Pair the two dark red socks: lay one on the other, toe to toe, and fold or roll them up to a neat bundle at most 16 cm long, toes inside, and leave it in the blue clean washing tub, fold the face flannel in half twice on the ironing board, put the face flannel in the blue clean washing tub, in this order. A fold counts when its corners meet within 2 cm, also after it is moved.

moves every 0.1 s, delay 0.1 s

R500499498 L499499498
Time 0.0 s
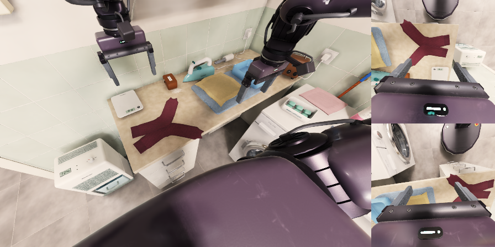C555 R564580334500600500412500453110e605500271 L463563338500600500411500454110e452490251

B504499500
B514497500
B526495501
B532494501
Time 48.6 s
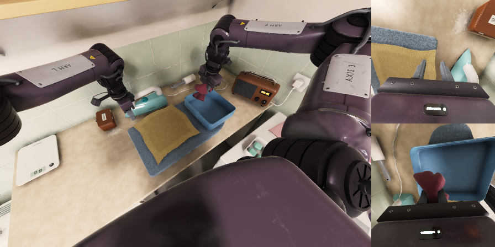C555 R529613379490599514557517419017e589530319 L436623344503600495436505577037e422535274

hold
hold
L500500497
hold
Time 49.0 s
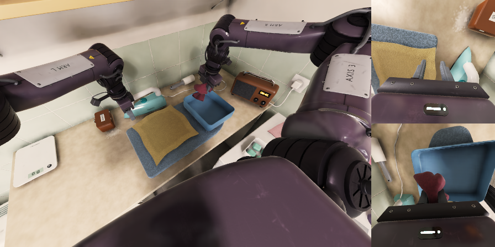C555 R529613380490598514557517420017e590530320 L437623345503600496436505577037e423535275

hold
hold
hold
hold
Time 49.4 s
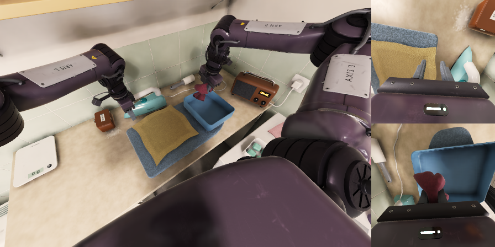C555 R530613380490599514557517419017e590530320 L437623345503600495437505577037e424535275

hold
hold
hold
R497508501
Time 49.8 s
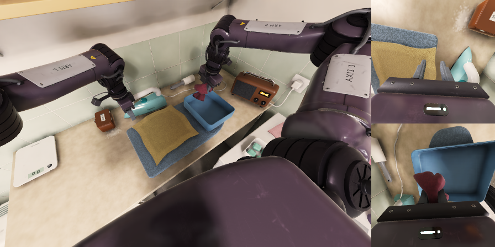C555 R530613380490598514557517419017e590530320 L437623345503600495436505577037e424535275

R492517502500501500500e487510511
R488525504499501499500e482512514
R487530507e478512515
R488531508500500500500e480516514
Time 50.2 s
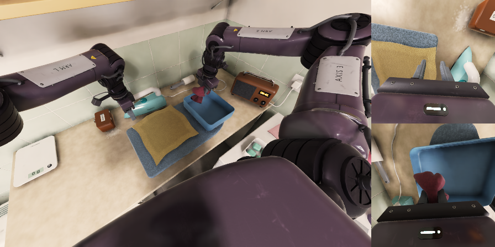C555 R526622382491599513557515419017e584534325 L437623345503600495436505577037e424536275

R492528508500500500500e483519512
R497524507500501500500e483514510
R499520506500501500500
R501516505
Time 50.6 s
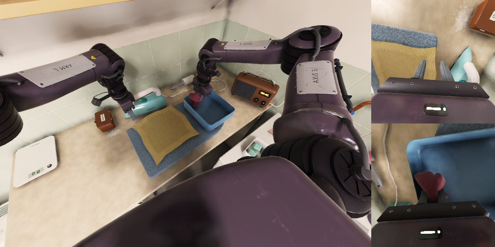C555 R523634386492599512557514419017e579539328 L437623345503600495436505577037e424535275

R502512504
R501505502
hold
hold
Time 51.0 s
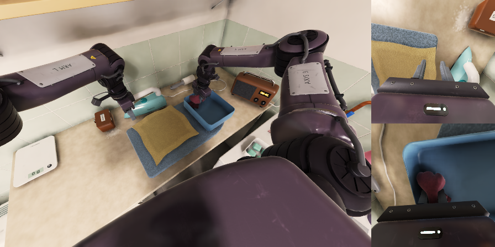C555 R523639388492599512557514419017e577541329 L437623345503600495436505577037e424535275

hold
hold
R503498495500500500540
R506497490500500500540
R507496488500501500540
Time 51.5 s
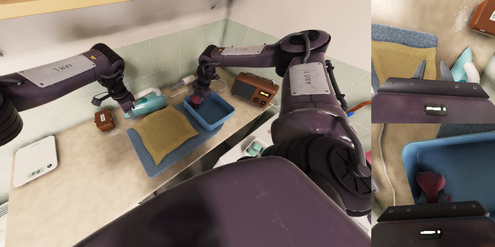C555 R525639387492599511558514420017e578541329 L437623345503600495436505577037e424535275

R506495489500501500540
R506495489500500500540
R506494490500500500538
R504486493
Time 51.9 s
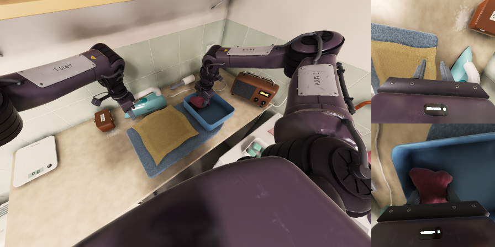C555 R527637383492599511557514419057e583541327 L437623345503600495436505577037e424535275

R500477495
R491469496499500499500 L500501497
R479468496497499498500 L499502497
R460481495495498496500e453486516 L498502496
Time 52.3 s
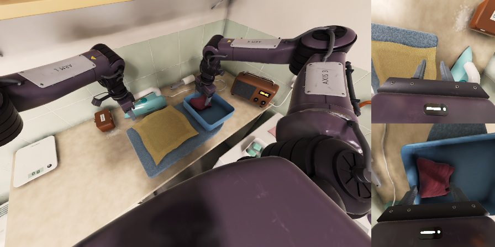C555 R525627381493599510557513419084e584538325 L437624345503600495437505577037e423536275

R444496494493498494500 L498503496
R437504493492498493500 L498504497
R438506493492497494500 L499504497
R443505493493497495500 L501503496
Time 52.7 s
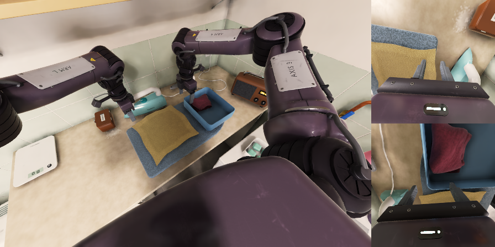C555 R501625379501600499560498420084e560534332 L436625344503600495436505577037e423536275

R450504492494498495500e413513489 L501502496
R461503493495498496500e424513482 L500501496
R471500495497499498500e441514480 L500501496
R485499497499499499500e464513486 L500501497
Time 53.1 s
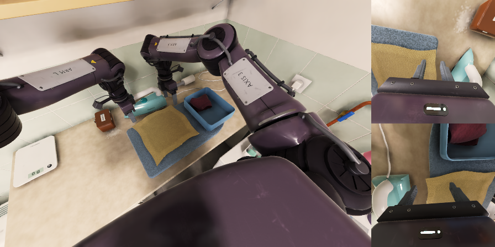C555 R482627377508599489562486423084e526539329 L437626344503600495436505577037e423537275

R496498498
hold
R503500497
hold
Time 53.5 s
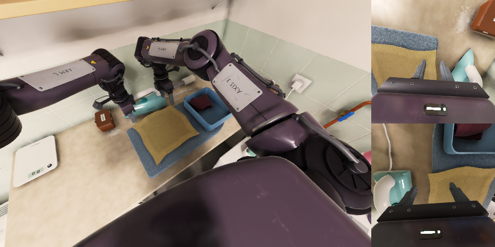C555 R478627378509599489563486424084e518541326 L437627344503600495436505577037e422537275

hold
R502500496
R503500494
L500499497
